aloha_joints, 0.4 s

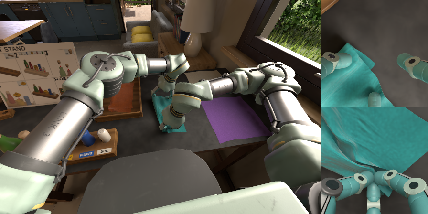R joints 88 37 -92 137 -139 98 73, 387 -94 25, 22 17 -96, -97 5 -22, 2, tips 0 -10 147, 8 3 146, -8 3 146. L joints 99 -17 -113 55 -122 94 34, 604 -107 36, 37 20 -91, 92 -23 32, 66, tips 0 41 147, 36 -21 147, -35 -20 147. Torso joints 251. Base. Head -10 48. Camera 104 -16 484, 65 -11 -75, -17 -98 0
[1.720, -0.290, -1.967, 0.960, -2.129, 1.638, 0.588, 0.47, 0.000, 0.041, 0.147, 0.036, -0.021, 0.147, -0.035, -0.020, 0.147, 1.530, 0.643, -1.612, 2.394, -2.423, 1.710, 1.279, 0.01, 0.000, -0.010, 0.147, 0.008, 0.003, 0.146, -0.008, 0.003, 0.146, 0.251, 0.000, 0.000, 0.000, -0.175, 0.839]

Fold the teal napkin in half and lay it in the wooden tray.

[1.706, -0.288, -1.963, 0.970, -2.134, 1.617, 0.593, 0.42, 0.000, 0.038, 0.146, 0.034, -0.019, 0.147, -0.034, -0.019, 0.147, 1.530, 0.643, -1.612, 2.394, -2.423, 1.710, 1.279, 0.00, 0.000, -0.009, 0.146, 0.004, 0.002, 0.144, -0.004, 0.002, 0.144, 0.251, 0.000, 0.000, 0.000, -0.176, 0.839]
